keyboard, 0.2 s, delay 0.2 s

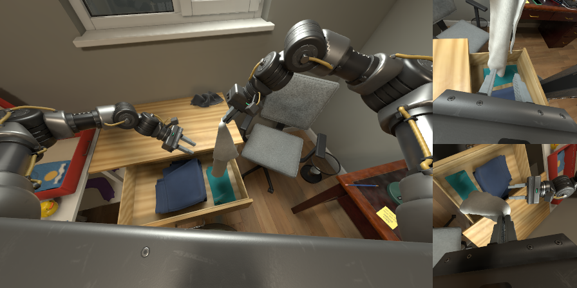R 38 374 379, -54 84 2, -84 -54 -1, 4. L -112 545 368, 77 63 -11, -14 0 -99, 37. Base. Head 3 54. Camera 889, 0 81 58, 100 0 0

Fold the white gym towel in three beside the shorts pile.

R> f1 w1 i3 q6 l1 x2 L> d3 w4 e4 l1
